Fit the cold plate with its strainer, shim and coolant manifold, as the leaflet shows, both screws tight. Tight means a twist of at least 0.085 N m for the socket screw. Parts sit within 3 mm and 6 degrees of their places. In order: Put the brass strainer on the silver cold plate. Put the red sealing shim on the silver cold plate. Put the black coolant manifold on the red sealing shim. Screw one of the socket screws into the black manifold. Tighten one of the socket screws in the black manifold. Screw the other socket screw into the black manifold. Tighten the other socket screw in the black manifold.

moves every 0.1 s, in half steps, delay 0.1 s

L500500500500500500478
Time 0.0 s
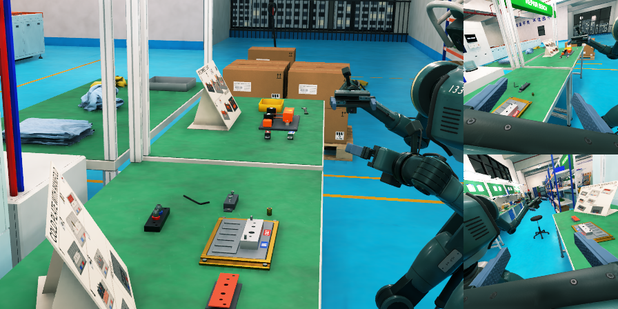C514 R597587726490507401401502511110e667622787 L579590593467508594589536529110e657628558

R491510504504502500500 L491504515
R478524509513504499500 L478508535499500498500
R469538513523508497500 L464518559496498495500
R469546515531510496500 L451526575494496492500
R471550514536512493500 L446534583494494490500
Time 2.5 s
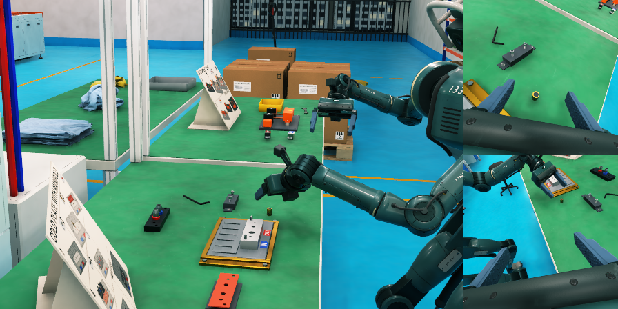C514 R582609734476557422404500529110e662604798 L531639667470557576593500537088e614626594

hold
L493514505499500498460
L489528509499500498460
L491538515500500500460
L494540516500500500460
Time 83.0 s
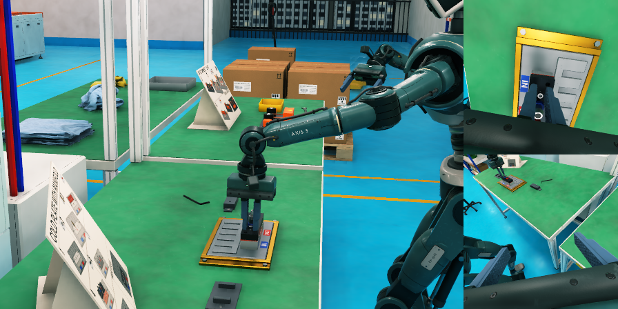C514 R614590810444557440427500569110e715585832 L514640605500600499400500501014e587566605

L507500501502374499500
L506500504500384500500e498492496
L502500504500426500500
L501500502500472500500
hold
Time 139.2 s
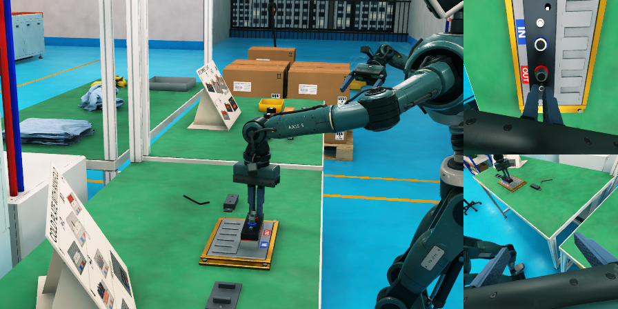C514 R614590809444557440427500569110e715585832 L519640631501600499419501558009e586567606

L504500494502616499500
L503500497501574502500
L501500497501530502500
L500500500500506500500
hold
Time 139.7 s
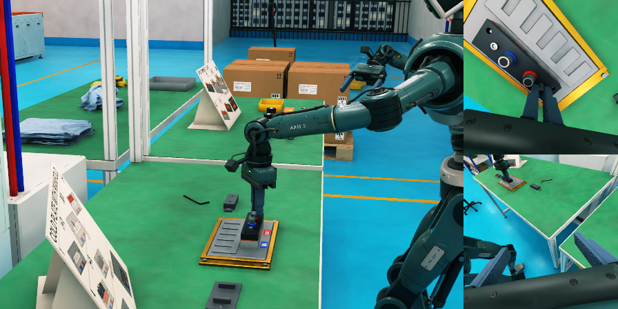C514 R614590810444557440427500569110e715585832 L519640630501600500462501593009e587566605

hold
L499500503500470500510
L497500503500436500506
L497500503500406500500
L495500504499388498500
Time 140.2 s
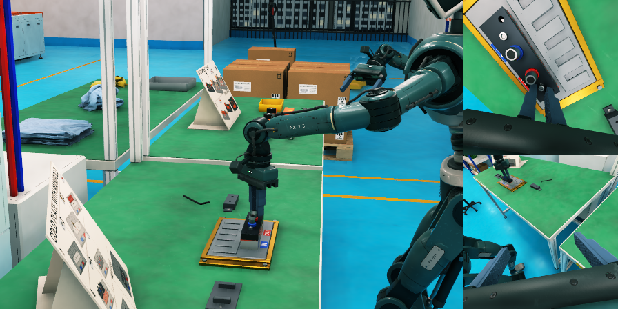C514 R614590810444557440427500569110e715585832 L519640630501600500429501571015e586567606

L495500504499378498500e492500508
L493500503497376499500
L492500501498376501500
L493502499498376501500
L494500496500376500500
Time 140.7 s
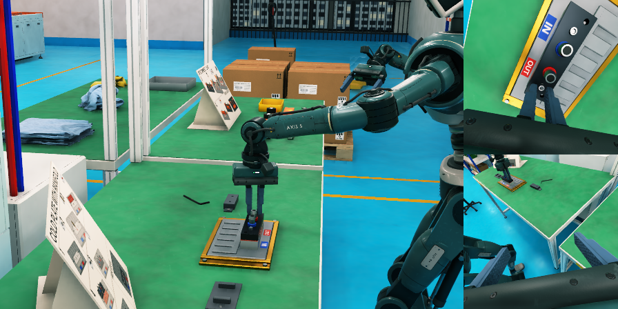C514 R614590810444557440427500569110e715585831 L517640631501600499405501468015e585568607

L496500495499384498500
L497500497500426500500
L498500501500470500500
hold
hold
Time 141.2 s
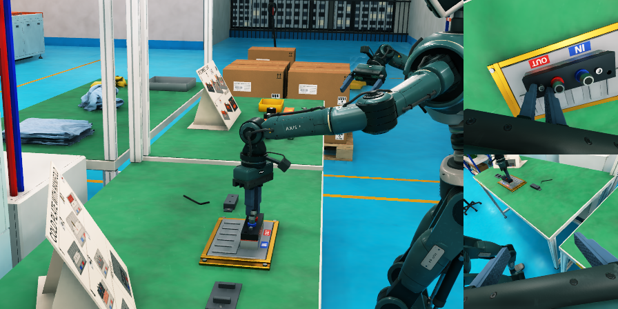C514 R614590810444557440427500569110e715584831 L516640630501600500437501423015e585569608

L501500502500532500485e499490498
L503500503500564500500
L505500502500594500500
L507500501500612500500
L506500500503622501500
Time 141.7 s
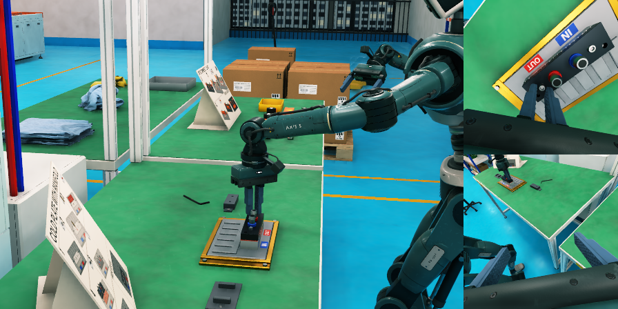C514 R614590810444557440427500569110e715585832 L517640631501600499404501473015e585567607

L506500500503624501500
L506500498500624500500
L506500498500626500500
L505500496501626502500
L504500494503616501500e504490494
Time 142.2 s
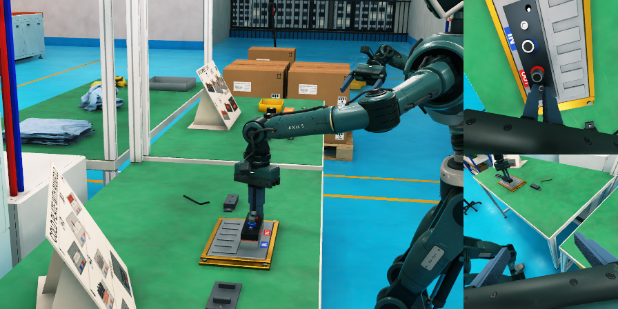C514 R614590810444557440427500569110e715585832 L519640630501600499434501575008e586567606

L503500497500574500500
L499500498500528500500
L500500500
hold
L500500500500494500510
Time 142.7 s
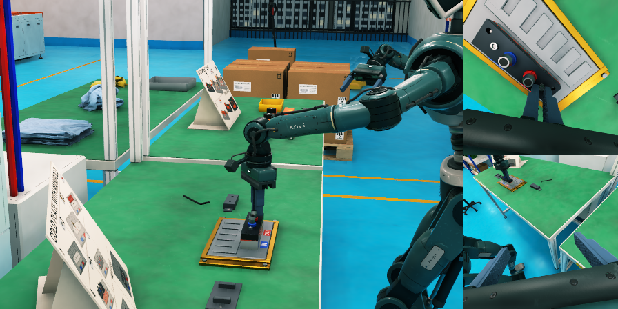C514 R614590810444557440427500569110e715585832 L519640630501600500462501592008e587566605

L499500503500470500506
L497500503500440500500
L497500503500408500500
L495502504500388500500
L495502504497378499500
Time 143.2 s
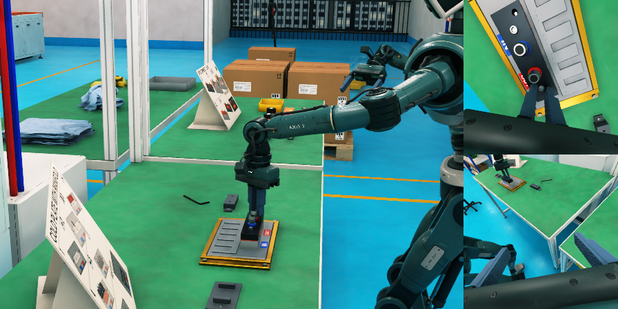C514 R614590810444557440427500569110e715585832 L519640631501600500416501554014e586567606

L493500503497376499500
L494500500499376498500
L493500499500374500500e495498504
L494500496500376500500
L494498496498384501500
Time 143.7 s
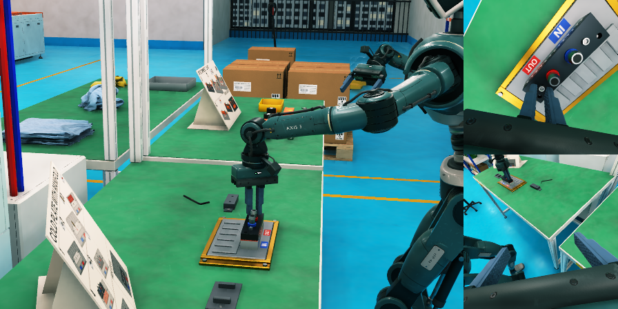C514 R614590810444557440427500569110e715585832 L517640631501600500415501448014e585567607

L497500497499426498500
L498500501500472500500
hold
hold
L502500499500530500486
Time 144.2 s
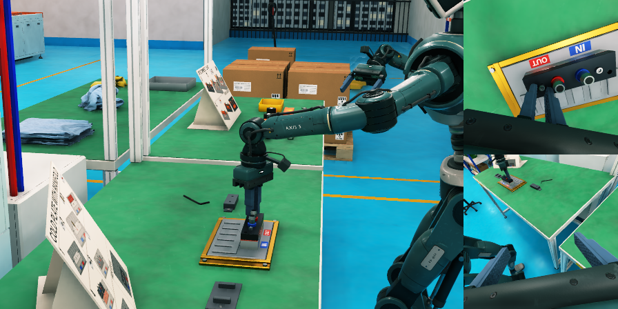C514 R614590810444557440427500569110e715585832 L516640630501600500436500423014e585568608

L503500501500564500500
L505500502500594500500
L505500502500612500500
L507500501502622499500
L506500500502624499500e503492497
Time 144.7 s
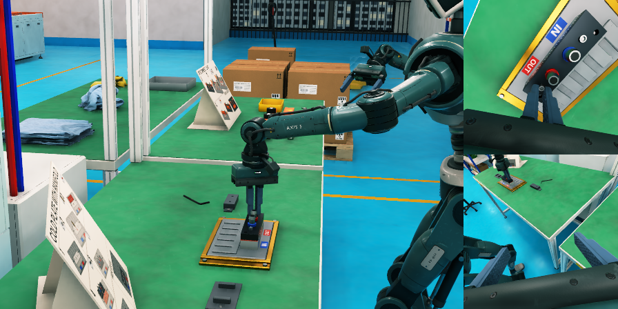C514 R614590810444557440427500569110e715585832 L518640631501600499400501495009e585568607

L506500498503624501500
L506500498501624502500
L505500496501624502500
L504500494500616500500
L503500497500574500500
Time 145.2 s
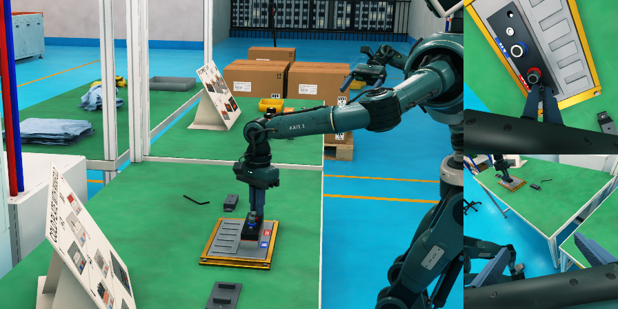C514 R614590810444557440427500569110e715585831 L519640630501600499450501587009e587567606

L499500498500528500500
L500500500
hold
L500500500500496500510
L499500503500470500506
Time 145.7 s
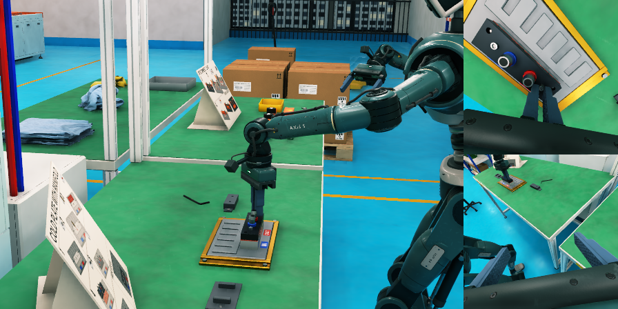C514 R614590810444557440427500569110e715585831 L519640630501600499461501592010e587567606

L497500503500438500500
L497500503500408500500e494496502
L495500504500388500500
L493500505498378501500
L494502502497376499500
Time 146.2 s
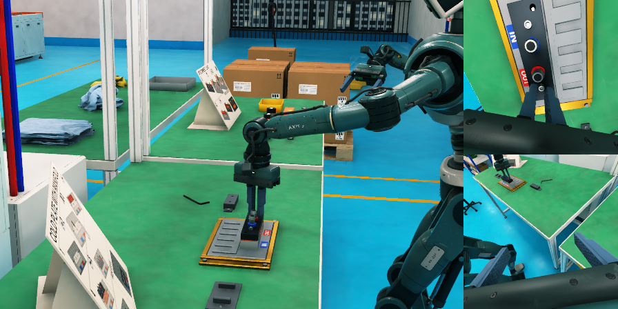C514 R614590810444557440427500569110e715585832 L518640631501600500406501534015e586567606

L494502500499376498500
L493500499500376500500
L494500496500376500500
L494498496500384500500
L497500497499426498500e497496503
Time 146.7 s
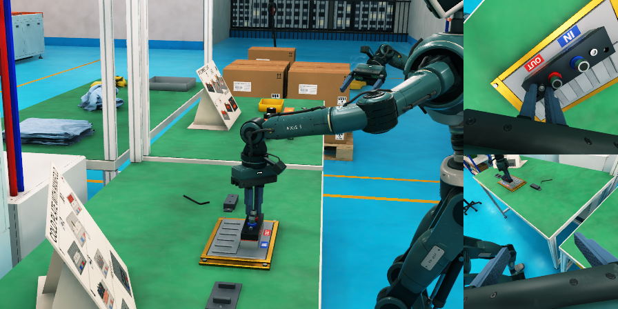C514 R614590810444557440427500569110e715585832 L516640630501600500427501432015e585568607

L498500501500472500500
L500500500500494500500
hold
hold
L501500502500532500485
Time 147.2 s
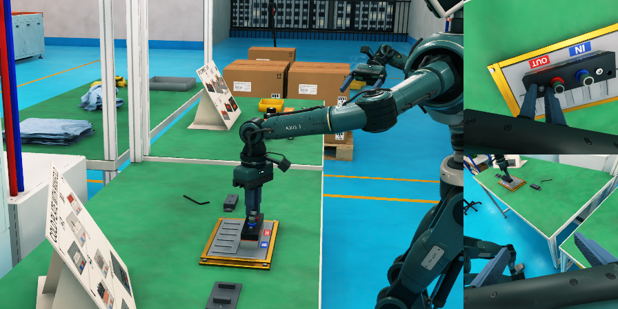C514 R614590810444557440427500569110e715585831 L516640630501600500437501422015e585568608

L502500504500566500500
L504500505500594500500
L505500502501612502500
L507500501503622501500
L506500500502624499500
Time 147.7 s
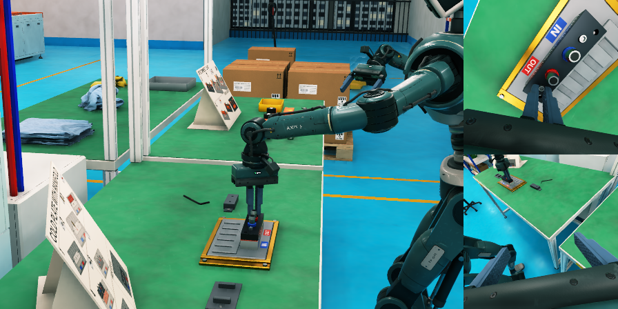C514 R614590810444557440427500569110e715585831 L518640631501600500400501496009e586568607

L506500500500624500500
L506500498501624502500e504492494
L505500496503624501500
L505500496502616499500
L503500497500574500500
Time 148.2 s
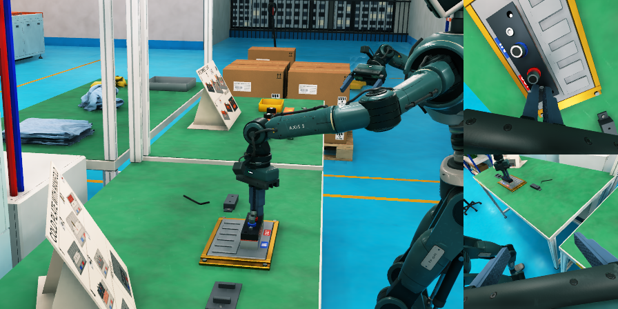C514 R614590810444557440427500569110e715585831 L519640630501600500450501587009e586567606

L502500499500530500500
L500500500
hold
L500500500500494500510
L499500503500470500506
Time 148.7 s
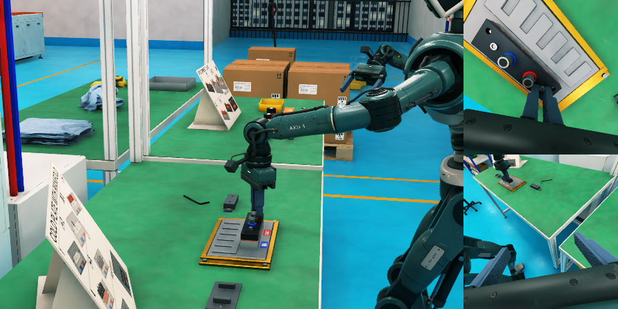C514 R614590810444557440427500569110e715585831 L519640630501600500461501592012e587567606

L499500503500438500500
L497500503500408500500
L495500504500388500500
L493500505497378499500e492500508
L493500503497376499500e492498508
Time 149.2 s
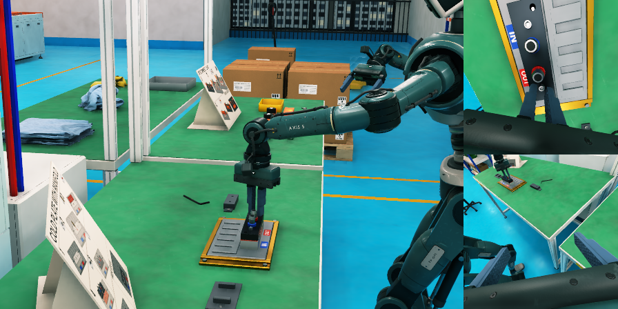C514 R614590809444557440427500569110e715585831 L518641631501600500406501534015e586567606

L494500500500376500500e493500505
L495500498500374500500
L494500496499376498500
L494500496499386498500
L497500497498426501500
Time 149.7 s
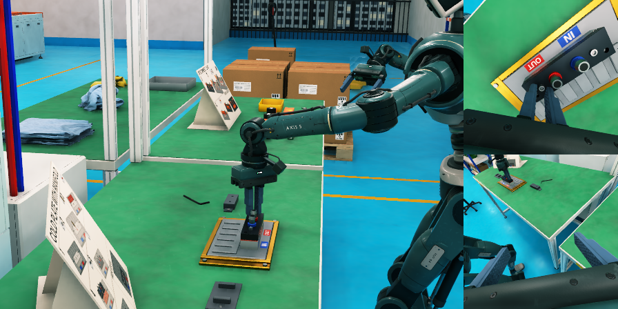C514 R614590810444557440427500569110e715584831 L516640630502600500427501432015e585568608

L498500501498470501500
hold
hold
L502500499502532499485
L503500501502564499500
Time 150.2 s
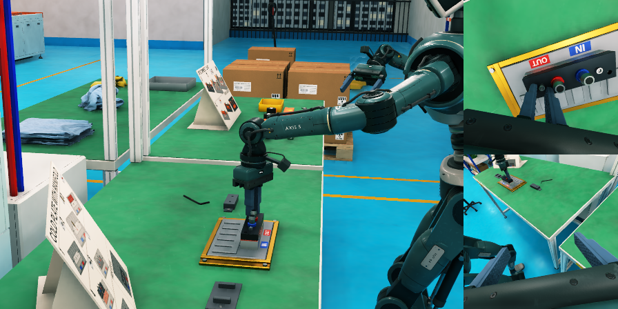C514 R614590810444557440427500569110e715584831 L516640631501600500431501428009e585568608

L505500502500594500500
L505500502501612502500e502492495
L507500501503622501500
L506500500503624501500
L507500497500624500500
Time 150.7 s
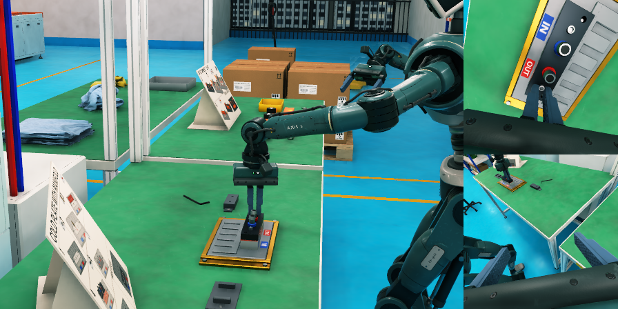C514 R614590810444557440427500569110e715585832 L518640631501600500402501518009e586567607

L507500495500624500500
L504500494501624502500
L504500494501616502500
L500500496500576500500
L499500498
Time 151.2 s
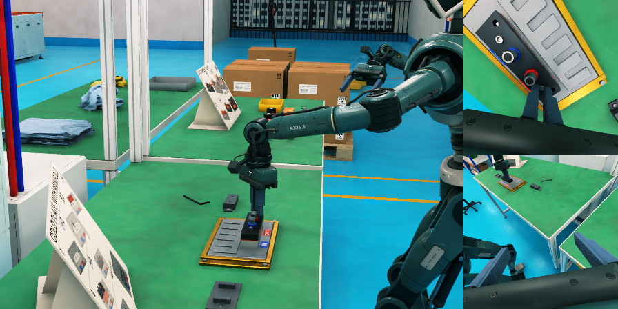C514 R614590810444557440427500569110e715585832 L519640630502600500460501592009e587567606

L500500500500504500500
hold
L498500501500494500510
L498500501500470500506e498492501
L497500503500440500500
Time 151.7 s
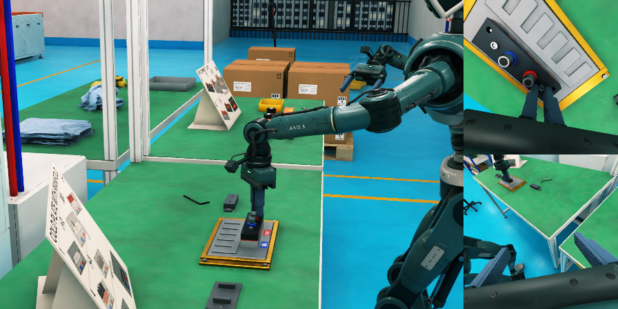C514 R614590810444557440427500569110e715585832 L519641630502600500454501589015e586567606

L497500503498408501500
L495502504498388501500
L495500504500378500500
L493500503500374500500
L494500500499376498500
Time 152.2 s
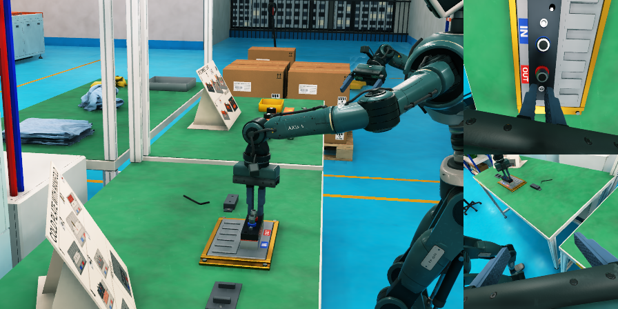C514 R614590810444557440427500569110e715585832 L518640631501600500401501512015e586567607

L493500499499376498500
L495500498497376499500e495498504
L494500496498384501500
L495500498500426500500
L499500498500470500500
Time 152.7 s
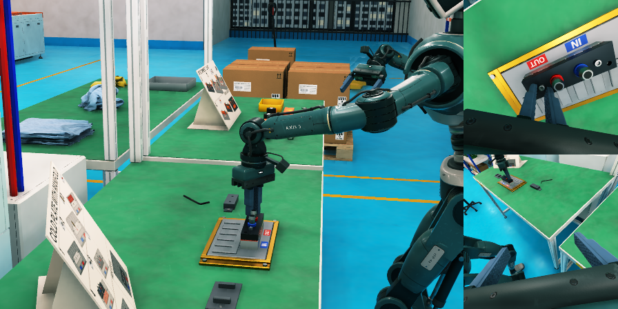C514 R614590810444557440427500569110e715585832 L516640630501600500435500424015e585568608

hold
hold
L501500502500532500485
L503500503500564500500
L505500502502594499500
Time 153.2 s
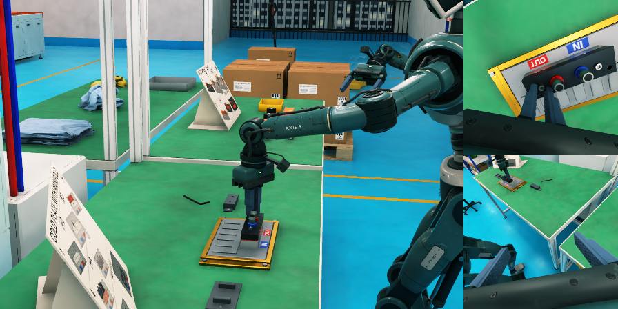C514 R614590810444557440427500569110e715585832 L517640631501600499421500438009e585568607

L505500502502612499500
L507500501500622500500
L506500500501624502500e504492494
L507500497503626501500
L507500495502624499500
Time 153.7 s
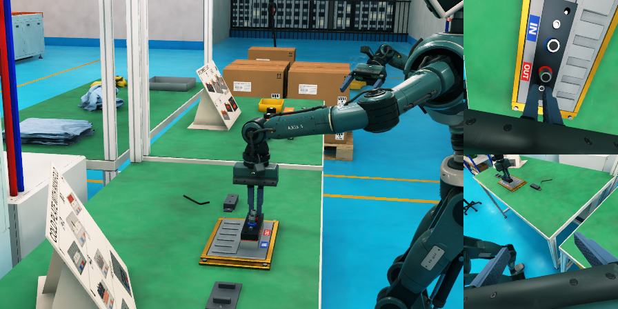C514 R614590810444557440427500569110e715585832 L518640631501600500408501539009e586567606

L505500496500624500500
L504500494501616502500
L503500497501576502500
L499500498500530500500
L500500500
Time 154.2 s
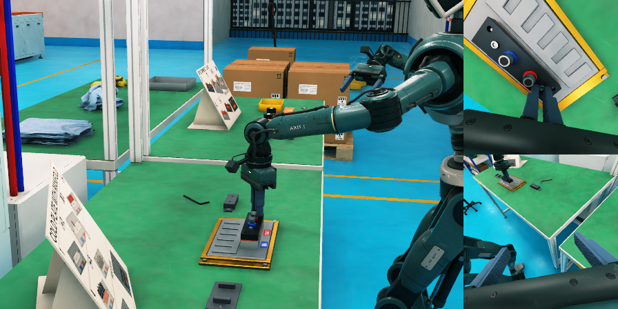C514 R614590810444557440427500569110e715585832 L519641630501600500462501592009e587567605

hold
L500500500500494500510
L498500501500470500506
L497500503500438500500
L498500505498408501500e496496502
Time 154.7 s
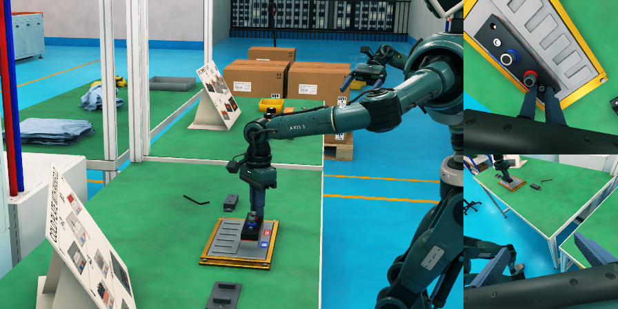C514 R614590810444557440427500569110e715585832 L519640630501600500443501582015e587567606

L495500504497388499500
L493500503499378498500
L493500503500376500500
L494500500498376501500
L494500500498376501500
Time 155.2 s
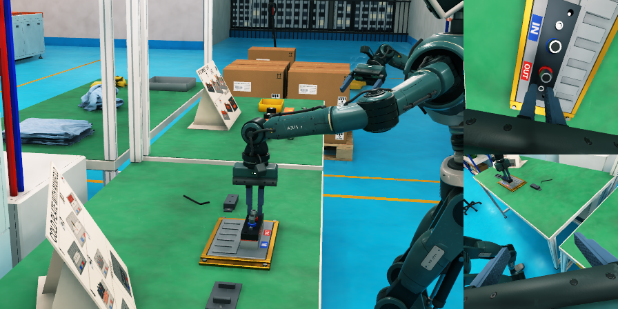C514 R614590809444557440427500569110e715585832 L517640631501600499400501490015e585568607

L495502498499376498500
L494500496500384500500e495498504
L497500497500424500500
hold
hold
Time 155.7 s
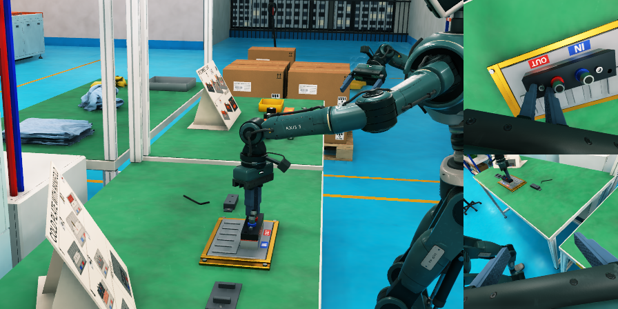C514 R614590810444557440427500569110e715585831 L516641630501600500437500423015e585568608

hold
L501500502500530500485
L503500501500564500500
L505500502500594500500
L505500502500612500500
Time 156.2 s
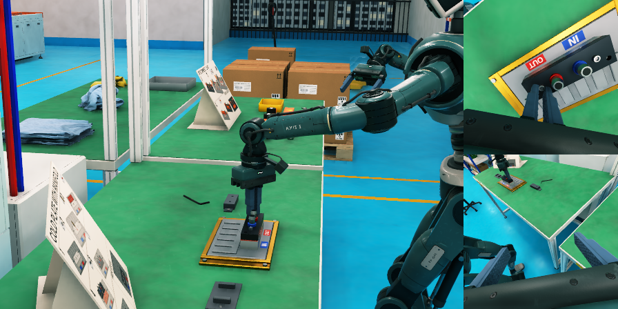C514 R614590810444557440427500569110e715585831 L517641631501600499412501453008e585568607

L507500501502622499500
L506500500503624501500
L507500497503624501500e505490491
L505500496501624502500e504490494
L505498496500624500500
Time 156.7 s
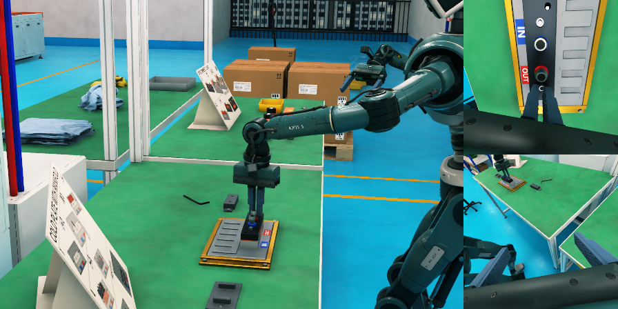C514 R614590810444557440427500569110e715585832 L519641631501600500419501558008e586567606

L504498494500616500500
L503498497500574500500
L499498498500530500500
hold
hold
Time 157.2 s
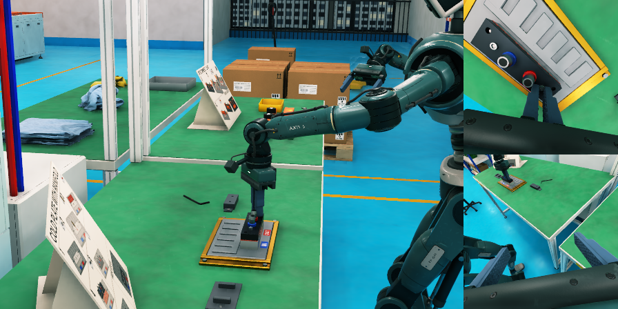C514 R614590810444557440427500569110e715585831 L519641630502600499462501593008e586567606

L498498501501468502510
L497498503500436500506
L497500503498406501500
L496502506497388499500
L495502504500378500500e493500505
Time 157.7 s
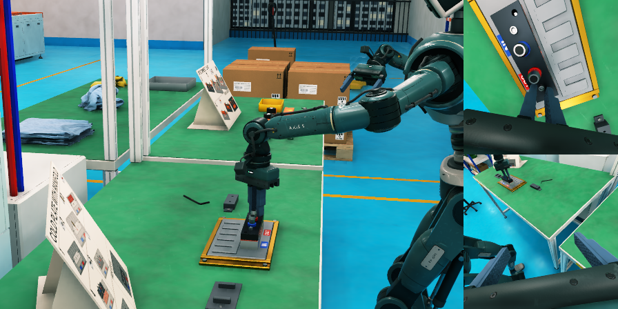C514 R614590810444557440427500569110e715585832 L518640631501600499416501554014e586567606

L494500502500376500500
L493500499500376500500
L494500500499376498500
L493500499499376498500
L494500496497384499500
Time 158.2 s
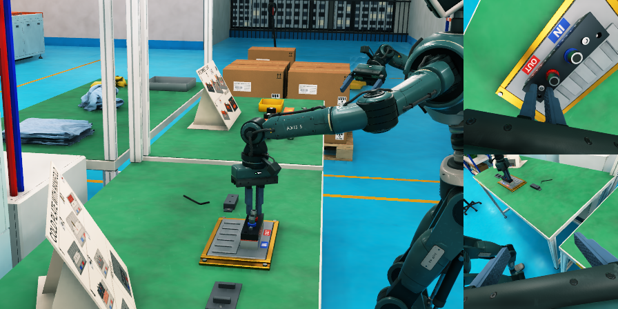C514 R614590810444557440427500569110e715585831 L517640631501600500415501448014e585568607

L497502497498426501500
L500500500500470500500
L500500500
hold
hold
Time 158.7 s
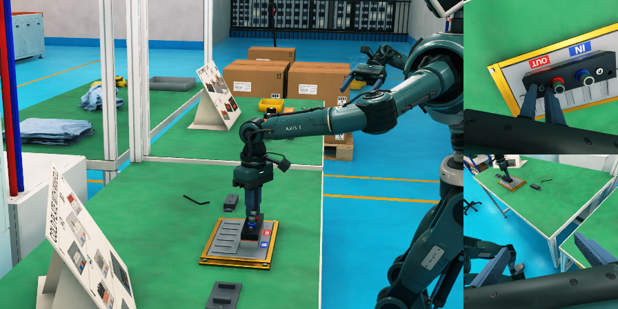C514 R614590810444557440427500569110e715585831 L516641630501600500436501423014e585569608

L501500502500530500486e499490498
L503500503500564500500
L505498502501594502500
L505498502501612502500
L507498501500622500500
